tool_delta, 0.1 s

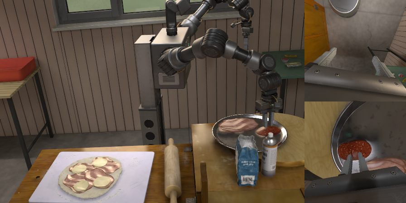R 457 804 1360, 1 100 0, -95 1 -31, 19. L 549 670 2164, 0 100 0, 20 0 98, 110. Base. Camera 978, -4 43 90, 100 9 0

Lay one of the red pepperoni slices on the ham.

R505497503499501499500 L500500500 B500500500
